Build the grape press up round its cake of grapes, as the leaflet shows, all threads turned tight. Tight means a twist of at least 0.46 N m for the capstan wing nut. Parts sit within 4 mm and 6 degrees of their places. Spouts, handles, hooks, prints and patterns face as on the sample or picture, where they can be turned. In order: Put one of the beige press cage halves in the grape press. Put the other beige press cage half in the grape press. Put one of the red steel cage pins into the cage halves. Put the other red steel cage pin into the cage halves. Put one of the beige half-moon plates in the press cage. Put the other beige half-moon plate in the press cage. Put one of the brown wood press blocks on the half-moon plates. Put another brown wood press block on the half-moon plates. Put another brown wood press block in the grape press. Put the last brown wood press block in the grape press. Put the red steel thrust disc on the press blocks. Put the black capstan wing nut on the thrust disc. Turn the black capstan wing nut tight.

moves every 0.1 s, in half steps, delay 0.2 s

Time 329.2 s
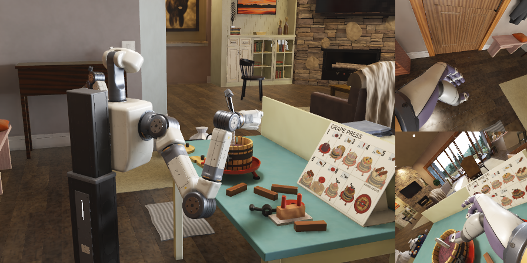C515 R555592661501528596599489502052t515501624i516592625m507543574r490540566l479539560e503659598 L333613860499573569594478525027t515474625i521433625m504433625r488432621l473430609e388634785

R568522485467498473500t500512500i500487500
R565524484467498473500t500510500i500489500
R564524482467498473500t500509500i500495500
R561524482467498473500t500499500i500499500
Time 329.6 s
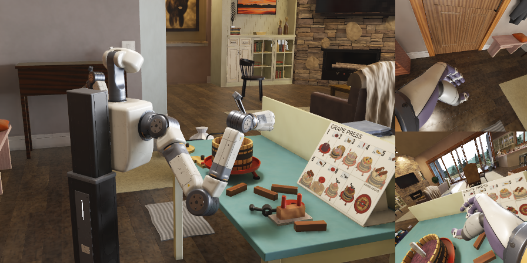C515 R568597658507547588596471508028t515516624i516576625m507543574r490540566l479539560e507655596 L333613860499573569594478525027t515474625i521433625m504433625r488432621l473430609e388634785

R558524479468496475500t501511498i501486497m500500499r500501498l500500499
R553526480467496476500t500502500i500497500m499500500r500501500l500501500
R549526477467496476500t501519496i501484496m500500498r500500498l500500499
R547526477467496476500t499498501i499506502m500500501r500500501l500500501
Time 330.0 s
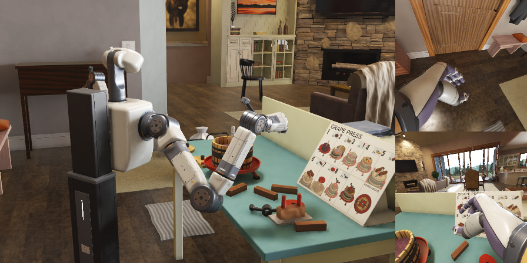C515 R581602654515564576589458518015t516524624i516565624m507543574r490540565l479539559e510651594 L333613860499573569594478525027t515474625i521433625m504433625r488432621l473430609e388634785

R543526474465494477500i499506501
R537526473465492477500
R533526473465492477500
R529528471466492479500
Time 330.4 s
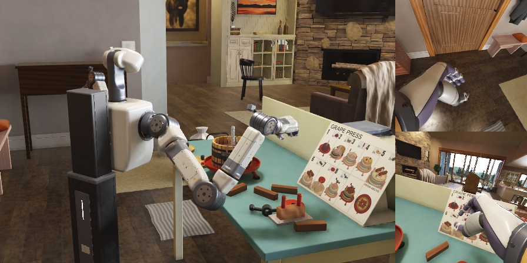C515 R590608648524577559580450533015t515526624i515568625m506543574r490540566l478539560e512647593 L333613860499573569594478525027t515474625i521433625m504433625r488432621l473430609e388634785

R524528469466492479500e495486484
R518528468466490479500
R515528467464490480500
R511528468465488481500
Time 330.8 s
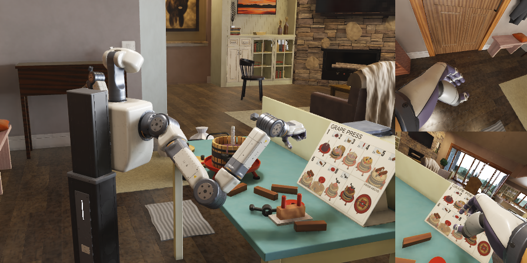C515 R596614642533585542570448550018t515524625i515570625m506543574r490540566l478539560e511645590 L333613860499573569594478525027t515474625i521433625m504433625r488432621l473430609e388634785

R505528466465488481500
R502530464465488481500
R497530464464486482500
R494530464465486484500
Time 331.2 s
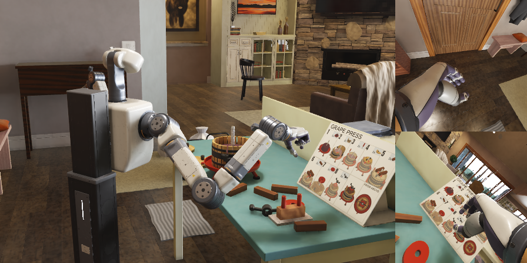C515 R599620634542588524558454567018t515524625i515570625m506543574r490540566l478539560e509644588 L333613860499573569594478525027t515474625i521433625m504433625r488432621l473430609e388634785

R490530464465484484500
R487528463465484484500
R483528464466484486500
R480530463466482486500
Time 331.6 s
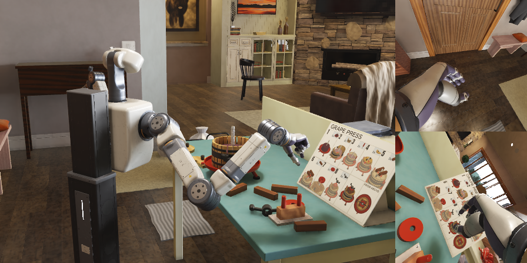C515 R598626626551586507546467583018t515524625i515570625m506543574r490540566l478539560e505645586 L333613860499573569594478525027t515474625i521433625m504433625r488432621l473430609e388634785

R477530462466482486500
R476530463467482487500
R478536464468482489500
R484550470472484492500
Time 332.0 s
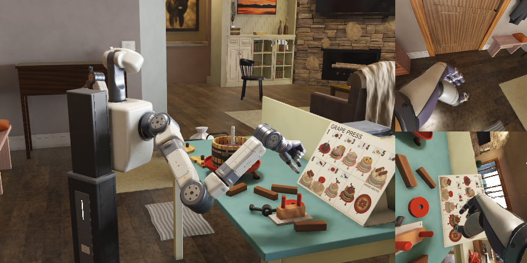C515 R594632618559580493532484593018t515524625i515570625m506543574r490540566l478539560e498646583 L333613860499573569594478525027t515474625i521433625m504433625r488432621l473430609e388634785

R493558476479488492500
R502556487488492496500
R508540493
R506522499
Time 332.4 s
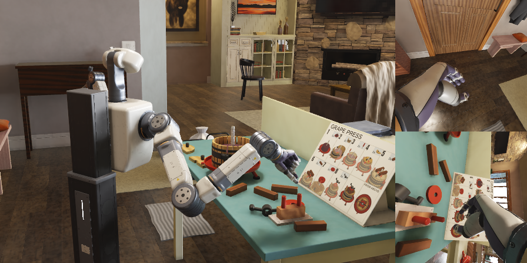C515 R591641612565574486522499598018t515524625i515570625m506543574r490540566l478539560e491649582 L333613860499573569594478525027t515474625i521433625m504433625r488432621l473430609e388634785

hold
hold
hold
hold
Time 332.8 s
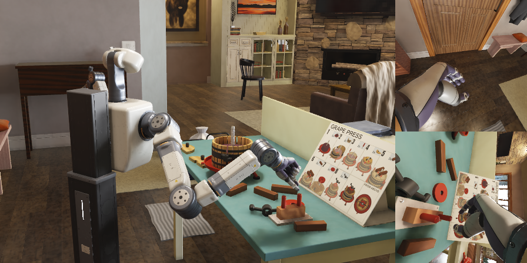C515 R592645612566574486521500598018t515524625i515570625m506543574r490540566l478539560e491650583 L333613860499573569594478525027t515474625i521433625m504433625r488432621l473430609e388634785

R504514500
R506528499
R510540497501502502500
R510542497
R509538499
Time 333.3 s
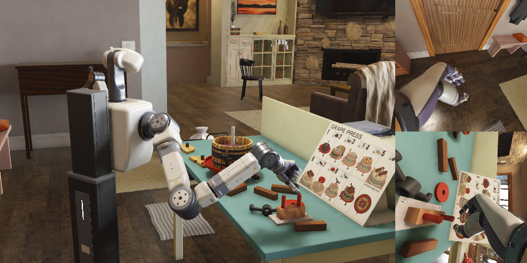C515 R593650611565574486522500598018t515524625i515570625m506543574r490540566l478539560e490651584 L333613860499573569594478525027t515474625i521433625m504433625r488432621l473430609e388634785

R506528499
R502516499
R502506499
hold
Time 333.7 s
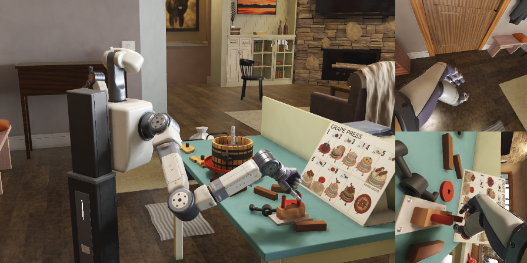C515 R595656611565575485522500598018t515524625i515570625m506543574r490540566l478539560e489653585 L333613860499573569594478525027t515474625i521433625m504433625r488432621l473430609e388634785

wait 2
Rt501507500i500496500
hold
Ri500496500
Rt500505500i500495500
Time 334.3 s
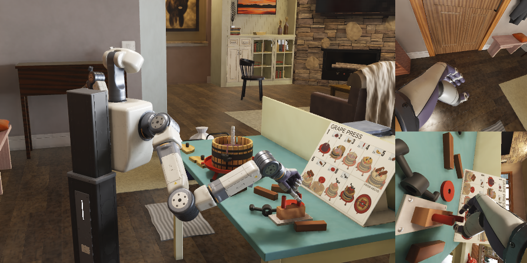C515 R595656611565575485522500598014t515527625i515568625m506543574r490540566l478539560e489653585 L333613860499573569594478525027t515474625i521433625m504433625r488432621l473430609e388634785

Rt499505500
Ri500495500
Rt500505500i501495500
Rt500503499i500497499
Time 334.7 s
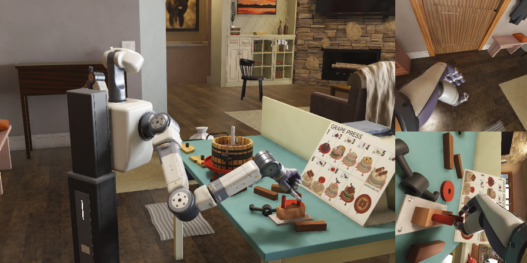C515 R595656611565575485522500598005t515533625i515563625m506543574r490540566l478539560e489653585 L333613860499573569594478525027t515474625i521433625m504433625r488432621l473430609e388634785

Rt501510497i501492497m500500498r500500498l501500498
Rt502516494i502486495m500500497r500500497l501500497
R500498500t502518493i503484494
R500484500t502517494m500500497r500500497l501500497
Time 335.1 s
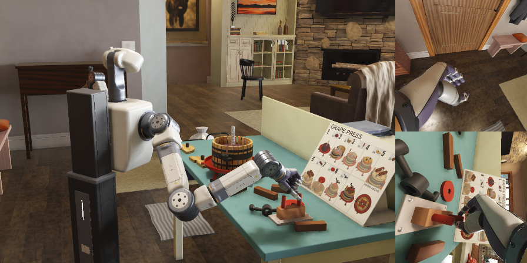C515 R595656611565575485522500598003t515535625i515562625m507544574r490540565l479539559e489653585 L333613860499573569594478525027t515474625i521433625m504433625r488432621l473430609e388634785

R500468500i503483494m500500497r500500497
R498454501m500500497l501500498
R496448505500498500500m500500497r500500497l500500498
R485446521500488500500
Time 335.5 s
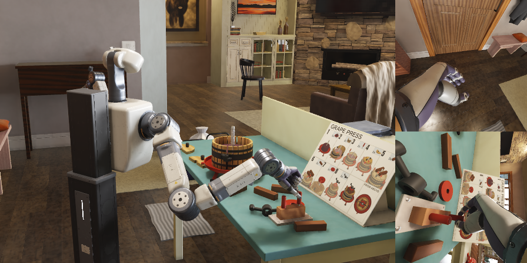C515 R595652611565575486522500598002t515536624i516561625m507544570r490540561l479539556e491651584 L333613860499573569594478525027t515474625i521433625m504433625r488432621l473430609e388634785

R469448542500478500500m500500497r500501497l500500498e509480488
R455456560500470500500
R446466573500464500500m500500497r500501498l500501498
R442472577500460500500
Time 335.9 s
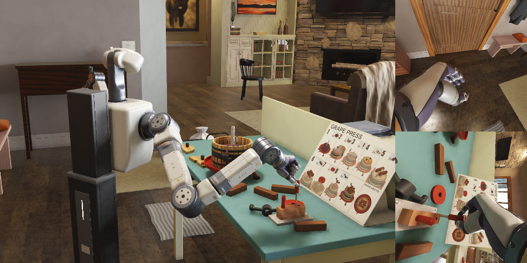C515 R591642617566575492512500599002t515536624i516561625m507544566r490540559l479539553e493648582 L333613860499573569594478525027t515474625i521433625m504433625r488432621l473430609e388634785

R441474580500460500500
R441474580500460500500m500501498r500501499l500501499
R443474579501458502500
R444474578501460502500
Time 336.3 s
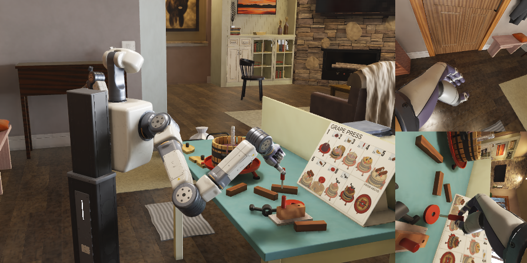C515 R579636633566574509486500599002t515536624i516561625m507544564r490541557l478540552e495647582 L333613860499573569594478525027t515474625i521433625m504433625r488432621l473430609e388634785

R443474579501460502500r499501499l500501499
R443474579502460499500e529484506
R444474578502460499500e534480505
R444474578501460502500
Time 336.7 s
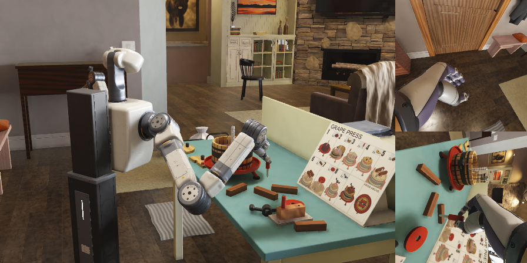C515 R567631650561575527459500591002t515536624i516561625m507545563r490542556l478542551e500645583 L333613860499573569594478525027t515474625i521433625m504433625r488432621l473430609e388634785

R444474578501460502500
R445474580500460500500
R444474581500460500500
R444472581500460500500e557460517
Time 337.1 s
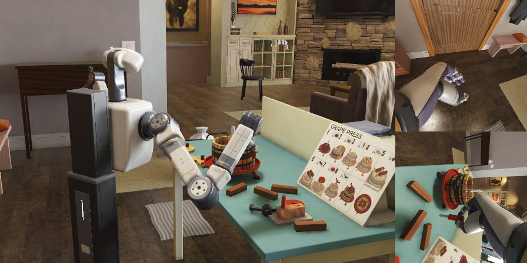C515 R556625666551574543436500577002t515536624i516561625m507545563r490542556l478542551e509640586 L333613860499573569594478525027t515474625i521433625m504433625r488432621l473430609e388634785

R445472580501460502500e560448518
R445474580501460502500
R447476579503460501500
R450488572502462499500
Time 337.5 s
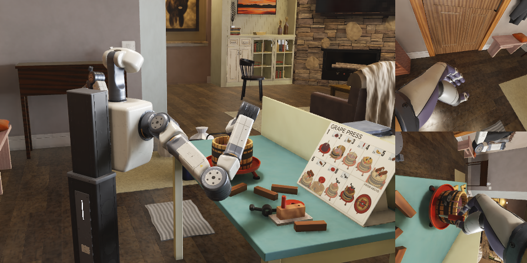C515 R544620683537575555417500556002t515536624i516561625m507545563r490542556l478542551e522631590 L333613860499573569594478525027t515474625i521433625m504433625r488432621l473430609e388634785

R457504561500468500500
R472522538500480500500
R489530516
R499524503
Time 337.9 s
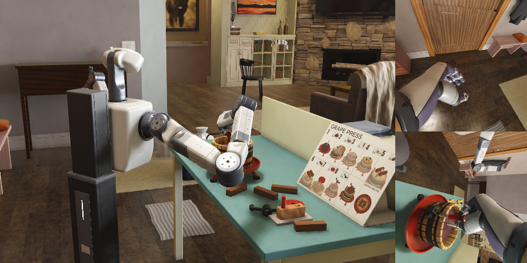C515 R534619697523575562406500534002t515536624i516561625m507545563r490542556l478542551e530622594 L333613860499573569594478525027t515474625i521433625m504433625r488432621l473430609e388634785

hold
R500502500
Rt503516494i502484494r500501500
hold
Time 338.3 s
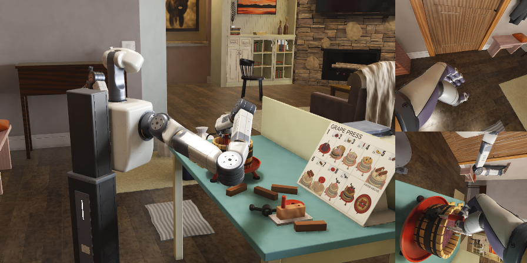C515 R533622698522574563406500533002t515536624i516561625m507545563r490542556l478542551e529623594 L333613860499573569594478525027t515474625i521433625m504433625r488432621l473430609e388634785

hold
R498508497502500503500
R497514495503500505500e487510489
R497518495
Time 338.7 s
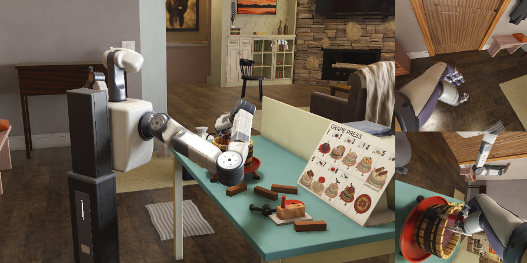C515 R533623698522574563406500533002t516536624i515561625m507545563r490543556l478542550e529624594 L333613860499573569594478525027t515474625i521433625m504433625r488432621l473430609e388634785

R499516498
R500514500
R500512500
hold
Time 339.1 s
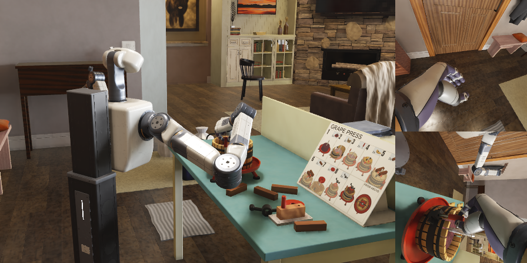C515 R532626697520574564406497533002t516536624i515561625m507545563r490543556l478542550e527625592 L333613860499573569594478525027t515474625i521433625m504433625r488432621l473430609e388634785

hold
hold
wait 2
R504508500502500499500
R508516502501500497500
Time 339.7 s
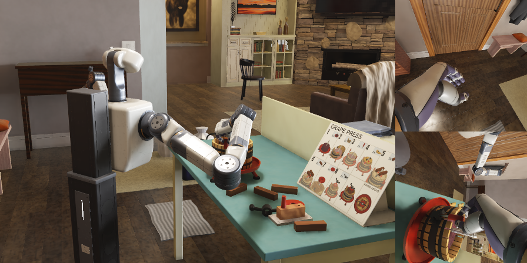C515 R532627697520574564406498533002t516536624i515561625m507545563r490543556l478542550e526626592 L333613860499573569594478525027t515474625i521433625m504433625r488432621l473430609e388634785

R507518500
R503514501
hold
R500508500
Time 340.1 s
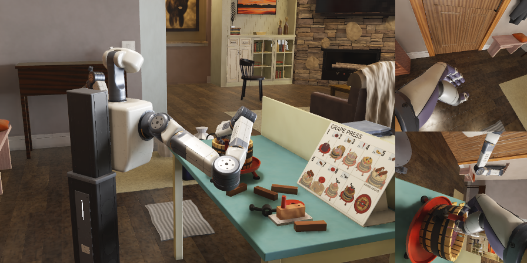C515 R534630697521573565406498533002t516535624i515561625m507545563r490543556l478542550e526627592 L333613860499573569594478525027t515474625i521433625m504433625r488432621l473430609e388634785

hold
hold
R501506502
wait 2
R501500502
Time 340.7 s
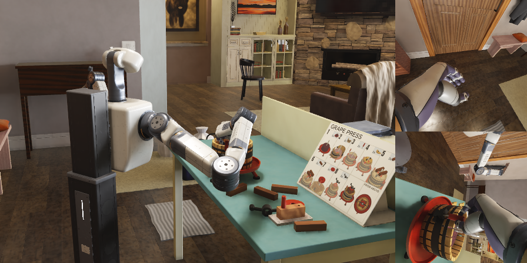C515 R533630697521573565406498533002t515536624i515561625m507545563r490543556l478542550e525627592 L333613860499573569594477525027t515474625i521433625m504433625r488432621l473430609e388634785

R501492502
R501492502
hold
Rt500517494
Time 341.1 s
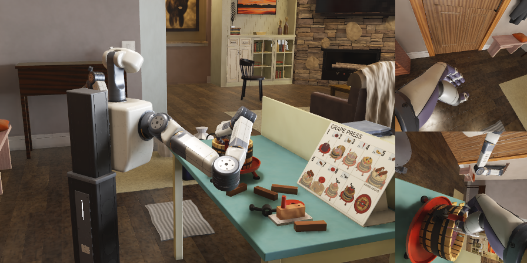C515 R533629698521574564406498533002t516535624i516561625m507545563r490543556l478542550e526626592 L333613860499573569594478525027t515474625i521433625m504433625r488432621l473430609e388634785

hold
hold
R500500500500500496500
R501500502499500491500
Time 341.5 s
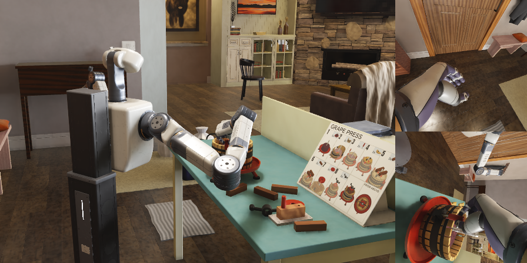C515 R533629698521574564406499533002t516535624i515561625m507545563r490543556l478542550e526626592 L333613860499573569594478525027t515474625i521433625m504433625r488432621l473430609e388634785

R501504502498500489500
R501506502499500491500
R500510500
R500510500
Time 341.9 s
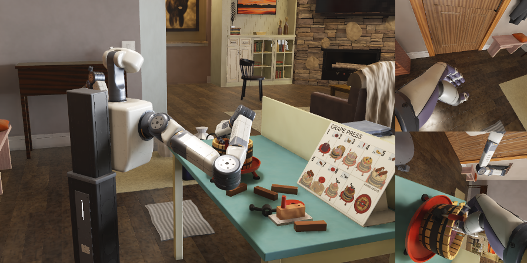C515 R534629698525573564406504533002t516535624i515561625m507545563r490543556l478542550e526626592 L333613860499573569594478525027t515474625i521433625m504433625r488432621l473430609e388634785

R500508500
hold
hold
hold
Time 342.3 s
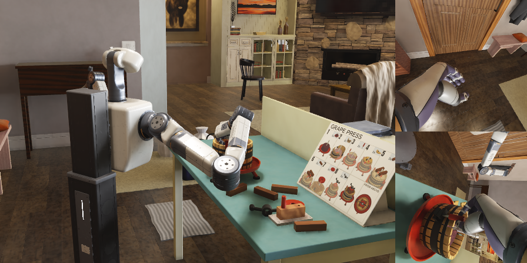C515 R533630698526572564406505533002t514536624i515561625m507545563r490543556l478542550e526626592 L333613860499573569594477525027t515474625i521433625m504433625r488432621l473430609e388634785

hold
R503498501
R503492501
R503492501
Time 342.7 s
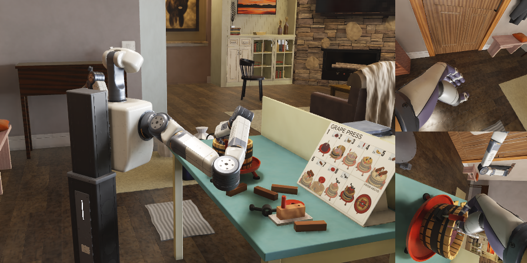C515 R533630698526572564406505533002t514536624i515561625m507545563r490543556l478542550e526626592 L333613860499573569594477525027t515474625i521433625m504433625r488432621l473430609e388634785

hold
hold
hold
hold
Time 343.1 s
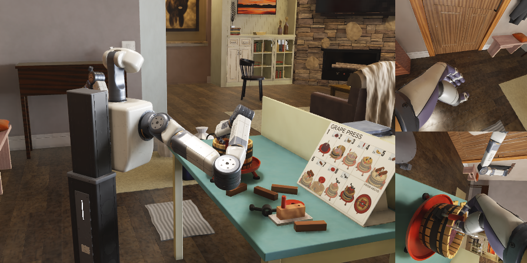C515 R534629698526572564406505533002t515536624i515561625m507545563r490543556l478542550e527626592 L333613860499573569594478525027t515474625i521433625m504433625r488432621l473430609e388634785

R501502502502500503500
R501506502504500507500
R501510502e494502494
R500512500
R500508500
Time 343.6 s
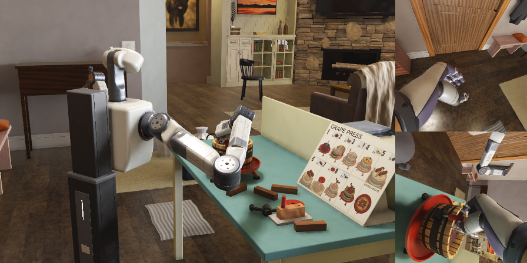C515 R534629698524572565406502533002t515536624i515561625m507545563r490543556l478542550e526627592 L333613860499573569594478525027t515474625i521433625m504433625r488432621l473430609e388634785

hold
hold
hold
hold
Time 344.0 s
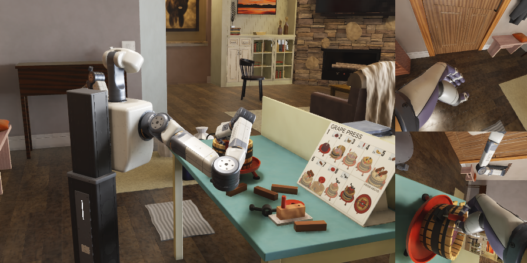C515 R534631698524572565406501533002t515536624i515561625m507545563r490543556l478542550e525627591 L333613860499573569594478525027t515474625i521433625m504433625r488432621l473430609e388634785

R498510497504500500500
R494518494507500500500
R494522494505500501500
R498520497
R502514499
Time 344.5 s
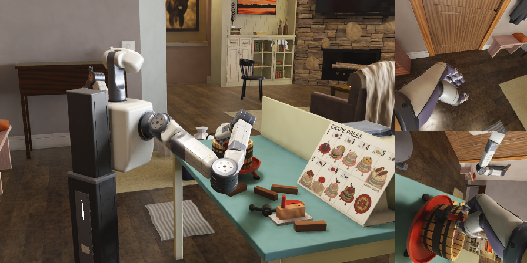C515 R533633697524570567406500533002t515536624i515561625m507545563r490543556l478542550e522630590 L333613860499573569594478525027t515474625i521433625m504433625r488432621l473430609e388634785

hold
hold
hold
hold
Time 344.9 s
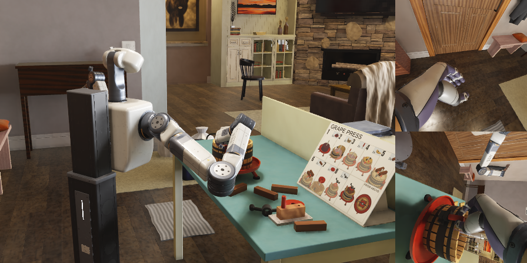C515 R533635697523570568406500533002t515536624i515561625m507545563r490543556l478542550e522631590 L333613860499573569594478525027t515474625i521433625m504433625r488432621l473430609e388634785

Rt501508498i501492498
Rt499500500i500499500
Rt500498500i500502500
Rt500496500i500504500
Rt501492500i500507500m500500502r500499502l500499501
Rt501492500i500507500m500497504r501497504l501498505
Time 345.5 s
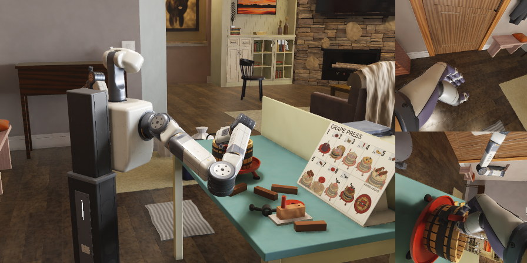C515 R533635697523570568406500533005t514533624i515563625m507545563r490543556l478542550e522631590 L333613860499573569594478525027t515474625i521433625m504433625r488432621l473430609e388634785

Ri500502500m500499509r500499505l501499504
Rt500498500m500499507r500499503l501499506
R499492498m499501506r499501504
R497476495l500499504
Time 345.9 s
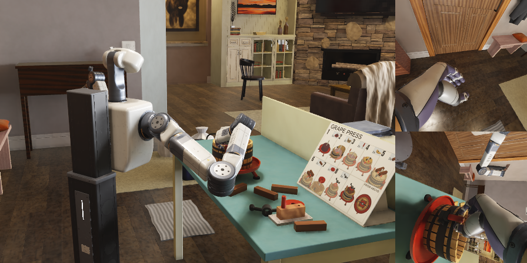C515 R533635697523570568406500533015t515525624i515569625m507543569r490541560l478540555e522631590 L333613860499573569594478525027t515474625i521433625m504433625r488432621l473430609e388634785

R500460484500502500500m500500502r500500503
R504446472500506500500m500500502e499498498
R518454452500514500500r500500502l501500501e482512490
R537482431498526501500r500499501e455534480
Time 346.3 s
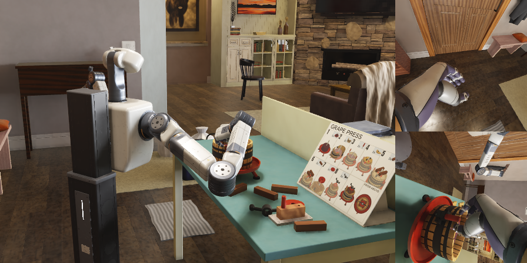C515 R533629695524570567406500534015t515525624i515568625m506543573r490541564l478539559e522631590 L333613860499573569594478525027t515474625i521433625m504433625r488432621l473430609e388634785

R552504412498536501500r500499501e435548474
R556514408498538501500r500499501e431544474
R555514406498540501500e433538478
R554514407497540502500e439530481
